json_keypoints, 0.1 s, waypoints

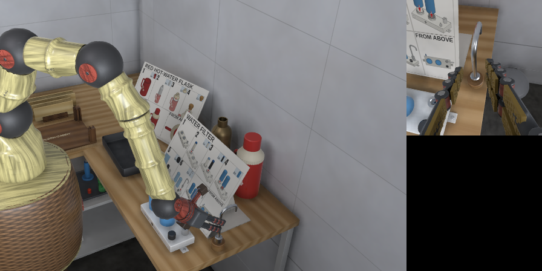R 576 -261 146, 67 26 -69, 36 -93 0, 40. Camera 85 -1185 1156, 36 76 -55, 92 -39 5
{"arm": {"points": [494.8, -292.4, 228.6, 564.6, -232.8, 145.8, 586.4, -288.6, 145.6]}}

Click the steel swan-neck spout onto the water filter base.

{"arm": {"points": [517.2, -283.4, 207.2, 588.6, -227.1, 124.4, 607.9, -277.5, 124.4]}}
